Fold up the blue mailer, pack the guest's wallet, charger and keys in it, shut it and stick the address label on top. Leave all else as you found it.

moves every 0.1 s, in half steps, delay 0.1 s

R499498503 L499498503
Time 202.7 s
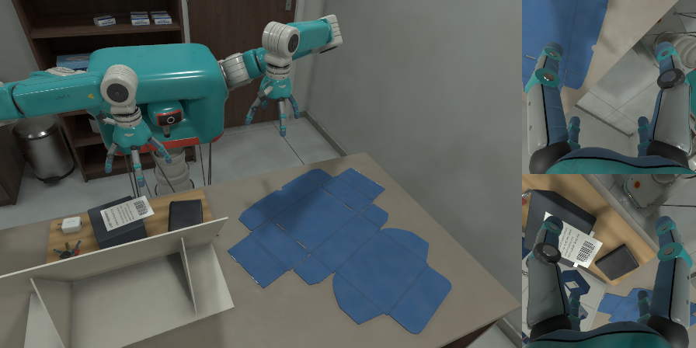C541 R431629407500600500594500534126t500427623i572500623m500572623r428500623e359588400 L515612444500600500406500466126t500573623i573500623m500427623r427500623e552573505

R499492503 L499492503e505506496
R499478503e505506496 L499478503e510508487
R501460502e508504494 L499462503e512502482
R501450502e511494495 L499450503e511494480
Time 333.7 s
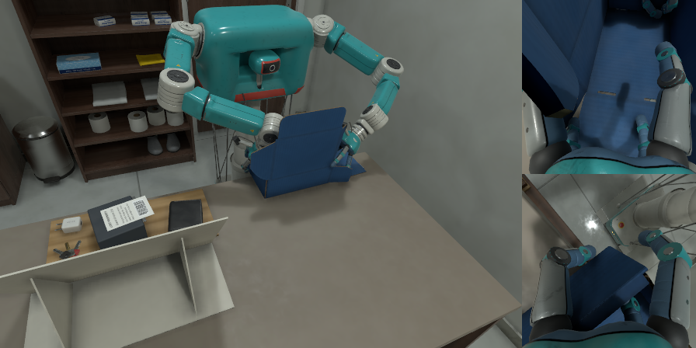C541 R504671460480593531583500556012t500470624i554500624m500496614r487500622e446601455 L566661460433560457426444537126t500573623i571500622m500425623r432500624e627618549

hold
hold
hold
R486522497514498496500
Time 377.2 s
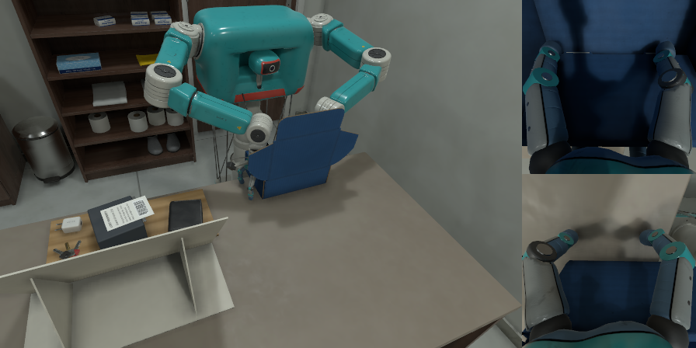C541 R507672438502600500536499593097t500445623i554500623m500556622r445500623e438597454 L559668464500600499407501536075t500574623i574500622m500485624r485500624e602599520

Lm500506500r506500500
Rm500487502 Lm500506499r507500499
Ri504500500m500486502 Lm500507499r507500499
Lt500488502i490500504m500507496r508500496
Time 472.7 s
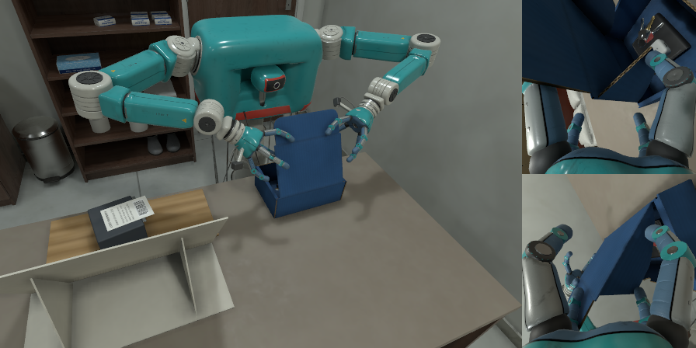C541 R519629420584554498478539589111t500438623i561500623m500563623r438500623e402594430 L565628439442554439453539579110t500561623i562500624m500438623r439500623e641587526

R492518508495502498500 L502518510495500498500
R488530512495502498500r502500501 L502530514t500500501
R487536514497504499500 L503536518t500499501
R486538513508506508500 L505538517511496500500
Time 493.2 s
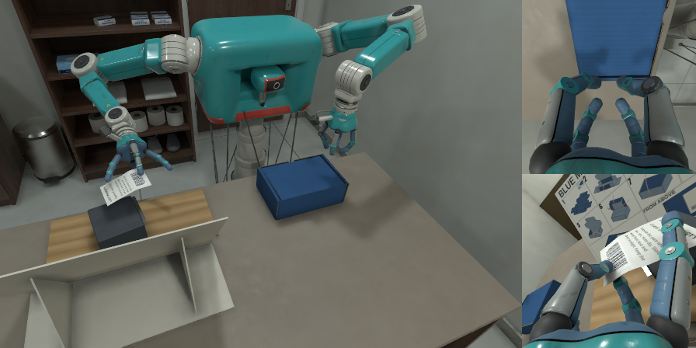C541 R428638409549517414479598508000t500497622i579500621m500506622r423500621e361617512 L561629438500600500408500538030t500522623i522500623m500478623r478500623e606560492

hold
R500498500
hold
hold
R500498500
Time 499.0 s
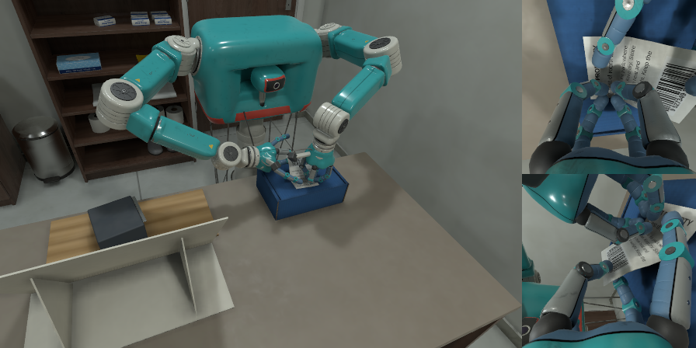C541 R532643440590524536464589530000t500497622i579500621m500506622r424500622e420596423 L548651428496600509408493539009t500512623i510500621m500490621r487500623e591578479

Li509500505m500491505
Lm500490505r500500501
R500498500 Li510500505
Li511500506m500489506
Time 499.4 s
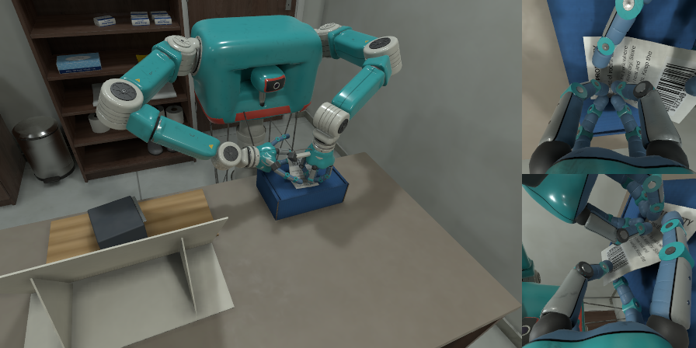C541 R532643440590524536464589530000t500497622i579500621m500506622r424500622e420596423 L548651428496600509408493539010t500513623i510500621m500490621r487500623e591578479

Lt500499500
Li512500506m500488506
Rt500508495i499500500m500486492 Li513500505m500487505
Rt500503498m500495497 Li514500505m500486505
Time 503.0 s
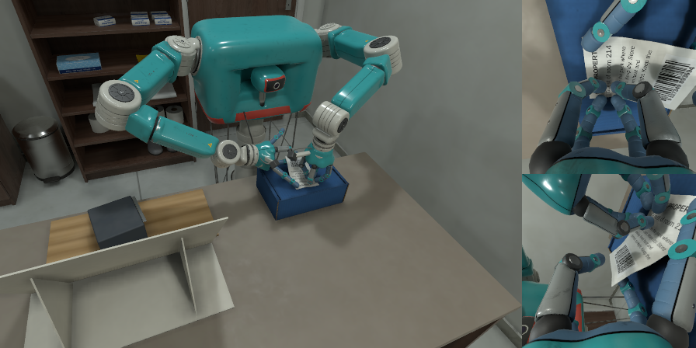C541 R531643443590524536465589530021t500484623i596500609m500519623r407500611e418597423 L547650428496600508408493539013t500513623i513500623m500486623r487500623e591577479

R491500524 Lm500479506
R495500513 Li520500506
Lm500480506
Lm500481506
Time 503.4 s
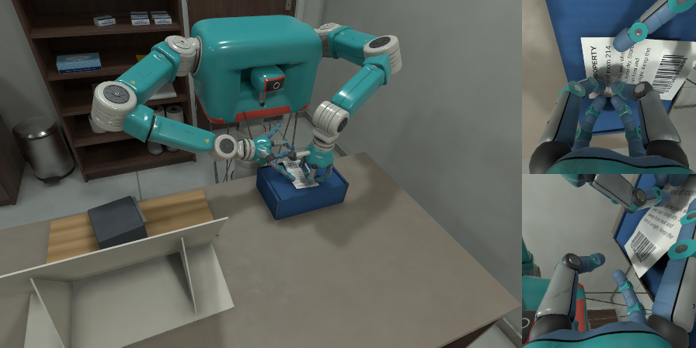C541 R529643448590524536465589530018t500484623i596500609m500516623r407500611e415599424 L547650428496600508408493539014t500513623i514500623m500485623r487500623e591577479

hold
Li519500506
Lm500482506
R498496501t500492500m500508500
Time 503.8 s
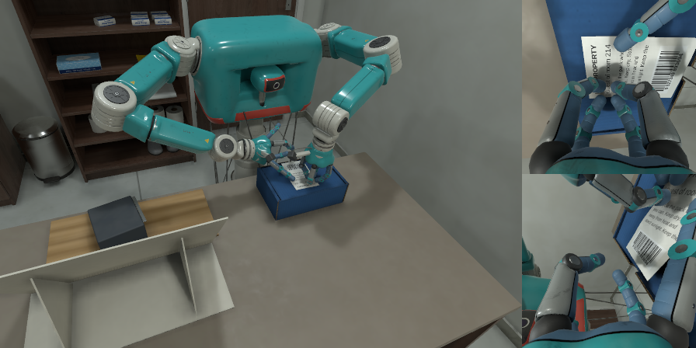C541 R529643448590524536465589530018t500484623i596500609m500516623r407500611e415599424 L547650428496600508408493539014t500513623i514500623m500486623r487500623e591577479

R493492505497500499500t500489500m500511500 Li518500506
R481484506495498498500 Lm500483506
R461476506492498497500
R439468500489498496500 Li517500506
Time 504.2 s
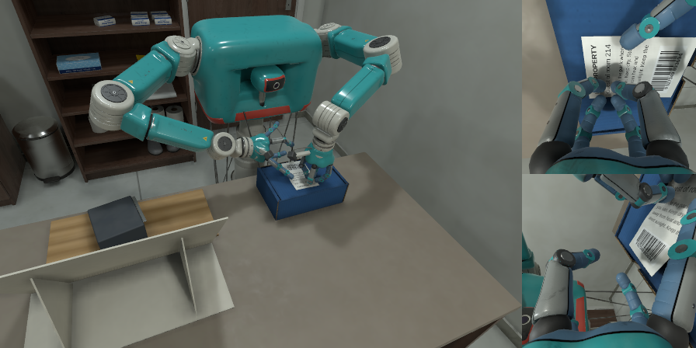C541 R527641449590524536465589528036t500475623i596500609m500524623r407500611e413598425 L547650428496600508408493539013t500513623i514500624m500486623r487500623e591577479

R421466493487496495500 Lm500484506
R410466482487496495500e428436544
R405468476489496496500e429440552 Li516500506
R407470472491496495500e427450558
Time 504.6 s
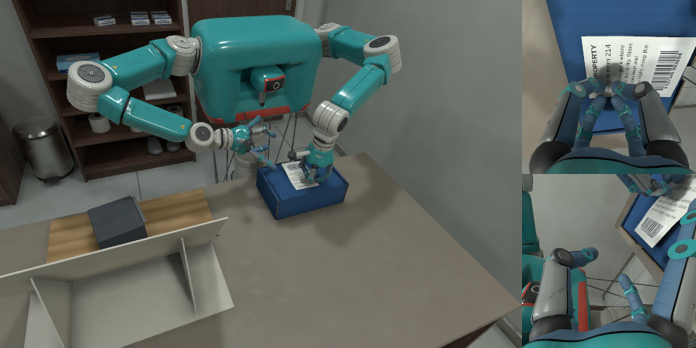C541 R511635448590524535468593519040t500473623i596500609m500527623r407500611e399588432 L547650428496600508408493539013t500513623i514500624m500486624r487500623e591577479

R412474473492496497500 Li516500505m500485506
R427478477492498497500 Lm500485505
R450484485495498498500 Li515500505
R474492490 Lm500485505
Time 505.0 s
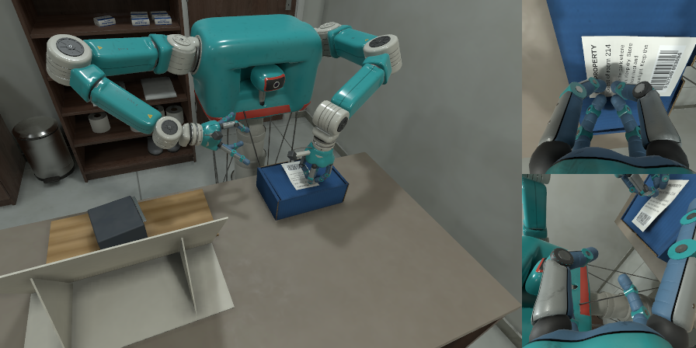C541 R492629443590524535470595512040t500473623i596500609m500527623r407500611e385579444 L547650428496600508408493539013t500513623i514500624m500486624r487500623e591577479

R491496493 Lm500486505
R498498496500500500500 Li515500504
Li514500504m500486504
Lm500487504
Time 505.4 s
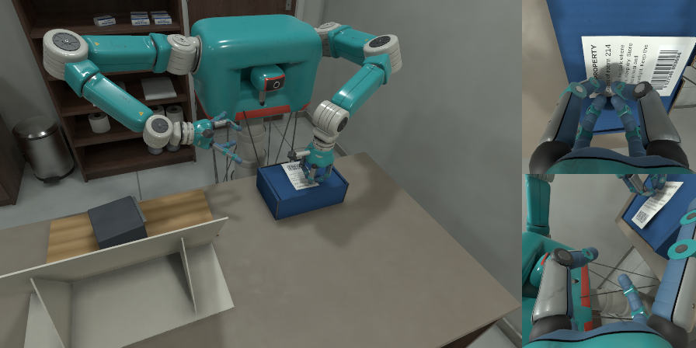C541 R488628442590524536470595511040t500473623i596500609m500527623r407500611e383578447 L547650428496600508408493539013t500513623i514500624m500486624r487500623e591577479

L499522503t500508500i522500503m500478503r493500500
L493516503502500499500t500509500i525500502m500476503r491500500
L483510505497500499500i526500502m500475503
L475506508495502498500i523500502m500476503r496500500
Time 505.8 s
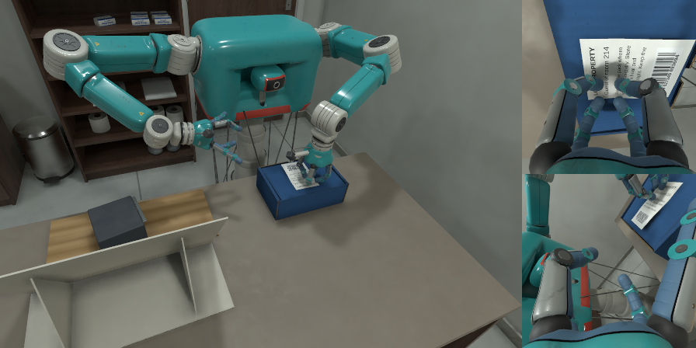C541 R488628442590524536470595511040t500473623i596500609m500527623r407500611e383578447 L546650428497600508408494539026t500520623i521500623m500480623r481500623e591577479

L471508515495502498500m500481502
L472508521495500498500i511500502m500487501
L476506530497500499500i505500502m500495501
L481506537500500500500i500500501m500503500
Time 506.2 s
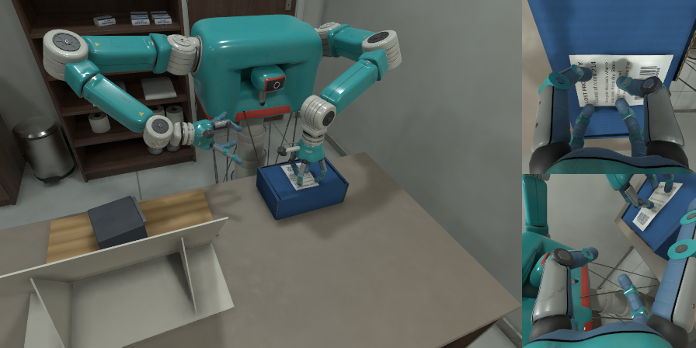C541 R488628442590524536470595511040t500473623i596500609m500527623r407500611e383578447 L541650431499600502408499539048t500521623i537500625m500460625r479500623e589574479

L484506538500500500500i495500501m500508500
L484504539i491500500m500512499
L487504536500500500500i489500499m500514499
L490504528500500500500i488500498m500515498
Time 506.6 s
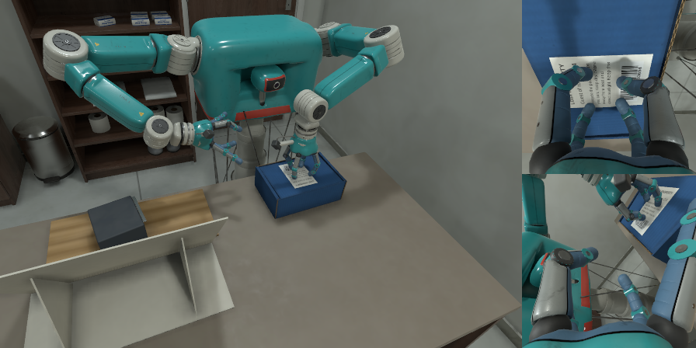C541 R488628442590524536470595511040t500473623i596500609m500527623r407500611e383578447 L538650438500600500408500539044t500521623i534500626m500464625r479500623e590571480

L493504518i489500498m500515497
Li494500499m500513497
Li497500499m500510497
Lm500508498
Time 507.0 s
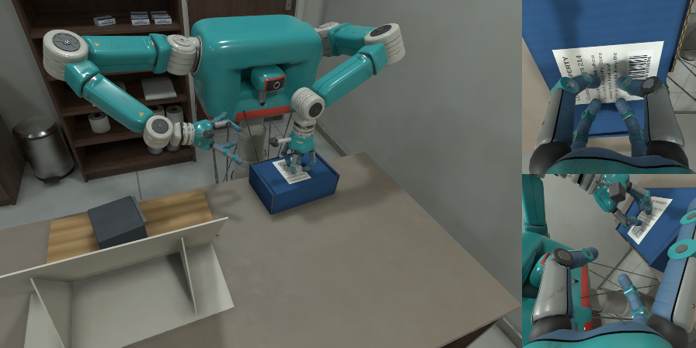C541 R488628442590524536470595511040t500473623i596500609m500527623r407500611e383578447 L537651441500600500408500539031t500521623i522500624m500477623r479500623e591570481

Lm500507498
L497502503
L499506503
hold
Lr499500501
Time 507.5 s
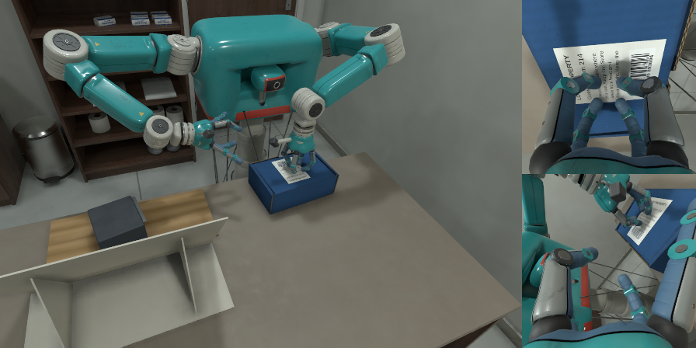C541 R488628442590524536470595511040t500473623i596500609m500527623r407500611e383578447 L537651441500600500408500539029t500521623i521500623m500479623r479500623e591570480

hold
L497506503m500505498r498500501
hold
L497500503
L494490507
L483484516
L469484529m500504498r498500501
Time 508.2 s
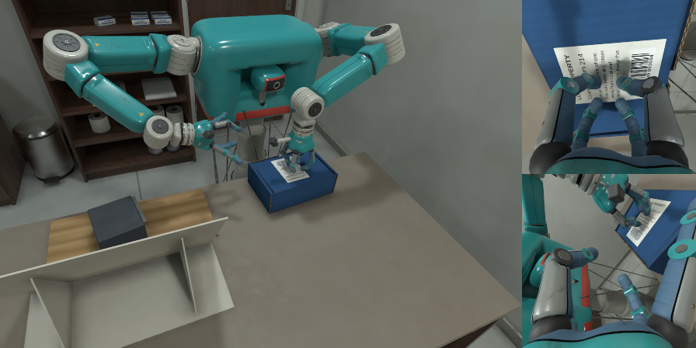C541 R488628442590524536470595511040t500473623i596500609m500527623r407500611e383578447 L536650442500600501408499539028t500521623i522500623m500480623r479500623e591570481

L464494533
L472504525m500502499
L483510516
L492514508
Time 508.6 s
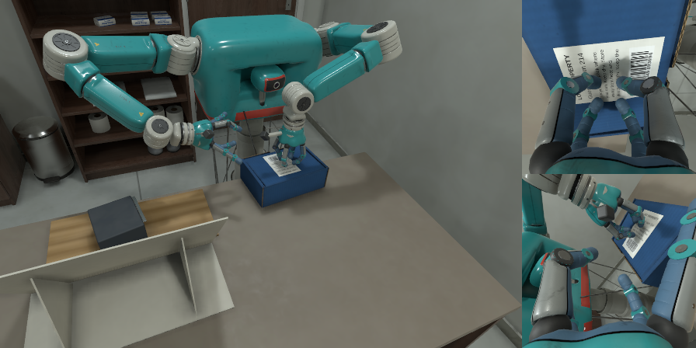C541 R488628442590524536470595511040t500473623i596500609m500527623r407500611e383578447 L530650447500600501408499539028t500521623i522500623m500480623r478500623e588568480

L499510503m500502499r498500501
Lm500502499
Lm500501499
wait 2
L506508493500502500500r498500502
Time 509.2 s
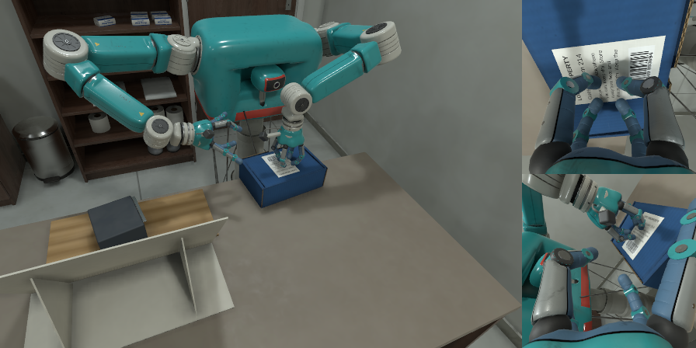C541 R488628442590524536470595511040t500473623i596500609m500527623r407500611e383578447 L529651447500600500408500539028t500521623i521500623m500480623r478500622e587569480

L510508483500504500500
L518508471499506498500i501500501m500500499
L522508464499508498500
L525508461500508500500m500500499
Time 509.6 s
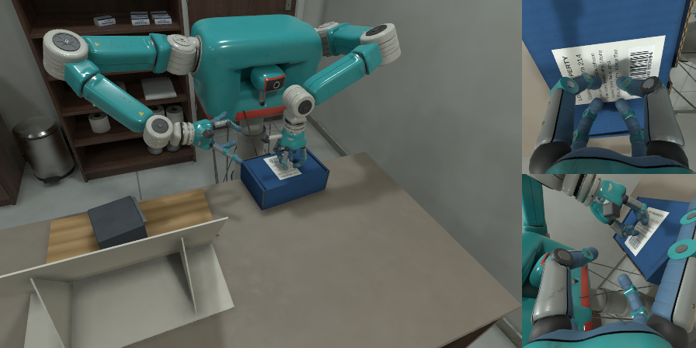C541 R488628442590524536470595511040t500473623i596500609m500527623r407500611e383578447 L531651444500600501409500542029t500521623i521500623m500479623r478500622e587570480

L525508461500508500500m500499500r498500503
L525508463499508498500
L524508464497508499500
L522508466497506499500
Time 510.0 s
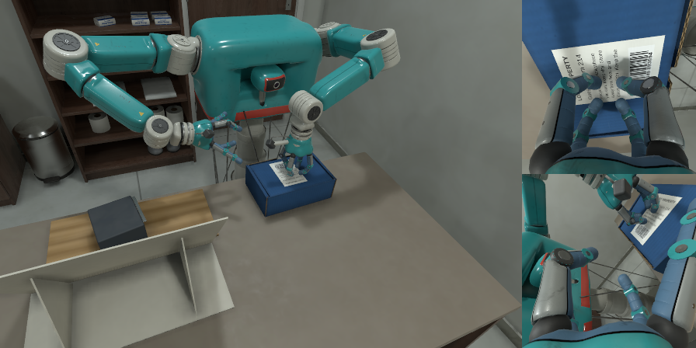C541 R488628442590524536470595511040t500473623i596500609m500527623r407500611e383578447 L535651436500600501412499548029t500521623i521500623m500479623r478500623e588573479

L520508472499504498500
L512508482
Li502500502m500499500
L503504497498502501500r497500503
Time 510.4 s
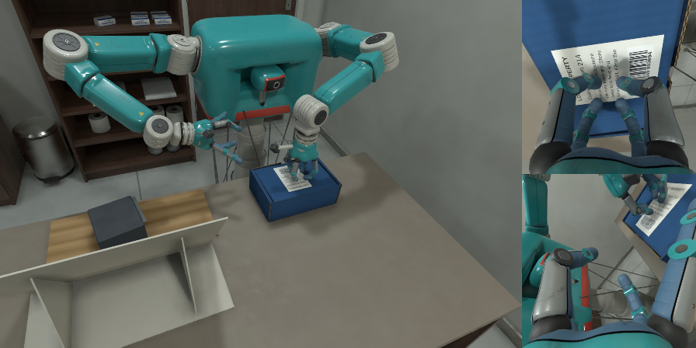C541 R488628442590524536470595511040t500473623i596500609m500527623r407500611e383578447 L538651432500600501413499550029t500521623i521500623m500479623r479500623e588575478

L504498498
L504496498r497500502
L504494498i503500501
Li502500500
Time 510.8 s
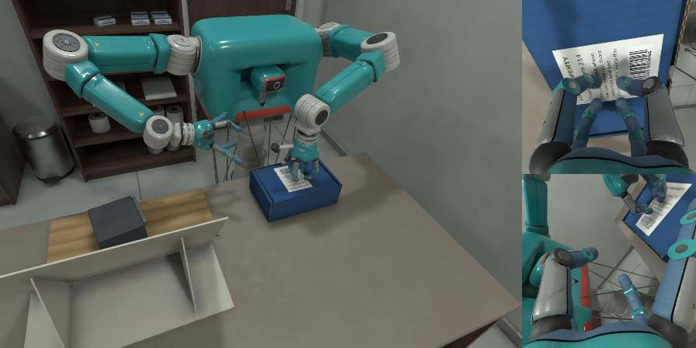C541 R488628442590524536470595511040t500473623i596500609m500527623r407500611e383578447 L538650431499600501414499550030t500521623i522500624m500478623r478500625e588575479

Li500500499r500500499
Lr501500498
Li499500499r502500498
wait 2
L499486503
L497476503
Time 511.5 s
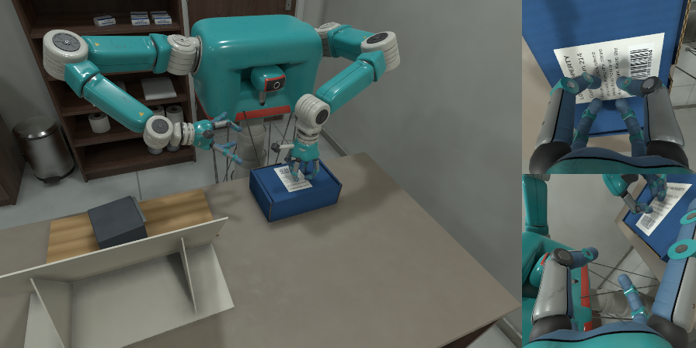C541 R488628442590524536470595511040t500473623i596500609m500527623r407500611e383578447 L538650431500600500414500550030t500521623i522500623m500478623r478500623e588575479

L491474510
L480480519
L471488528
L465496535
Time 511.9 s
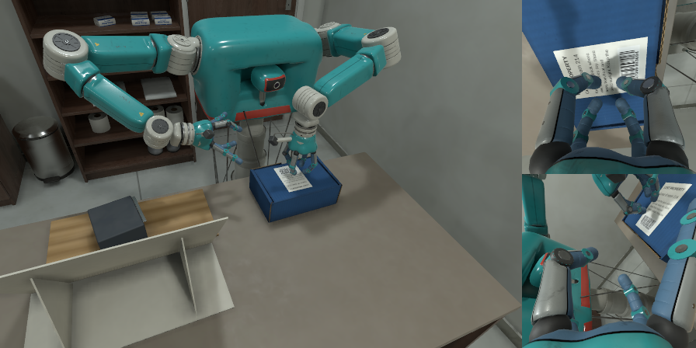C541 R488628442590524536470595511040t500473623i596500609m500527623r407500611e383578447 L536646434500600500414499550030t500521623i522500623m500478623r478500623e588572479

L473506527
L485516515e488502497
L494522507
L497520503
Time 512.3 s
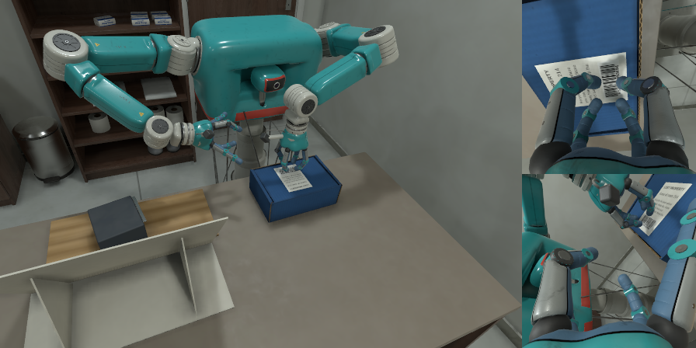C541 R488628442590524536470595511040t500473623i596500609m500527623r407500611e383578447 L531648438500600500414500550030t500521623i522500623m500478623r478500623e586571479

L501516502
L501512502
L501506502
hold
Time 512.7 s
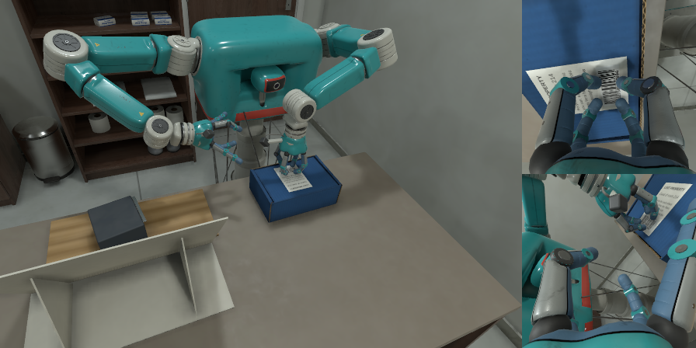C541 R488628442590524536470595511040t500473623i596500609m500527623r407500611e383578447 L531651438500600500414500550029t500521623i521500623m500478623r478500623e586572479

hold
L499504503495500498500m500500501
L499506503489500496500
L499506503489500494500
L501506502491500495500
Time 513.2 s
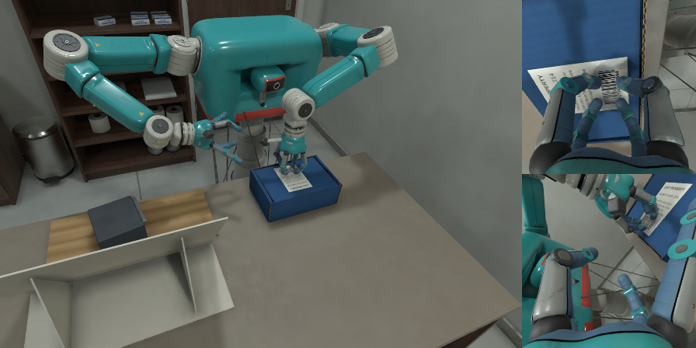C541 R488628442590524536470595511040t500473623i596500609m500527623r407500611e383578447 L531651439501600496414503550029t500521623i522500623m500479623r478500623e585571479

hold
hold
L502502499t500506501i504500500m500496500r495500501
L502494499t500517500i513500500m500487499r485500500
